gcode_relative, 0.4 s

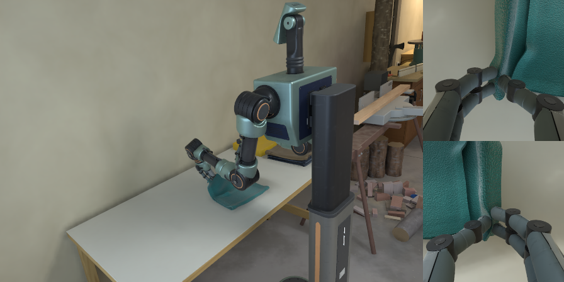R 498 -120 127, 15 42 -89, 99 -7 14, 0, tips 0 -11 145, 12 5 147, -12 4 147. L 508 111 126, 15 -42 -90, -99 -7 -13, 0, tips 0 14 145, 12 -4 146, -12 -3 146. Base. Camera -631 1039 876, 71 -61 -35, -67 -73 -10

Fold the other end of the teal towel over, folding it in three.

T1 G91 G1 X-37.7 Y-0.4 Z0.5 A2.1 B-1.8 C-0.7 S0.0
T2 G91 G1 X-37.3 Y0.8 Z-0.2 A-2.0 B-1.7 C1.1 S0.0
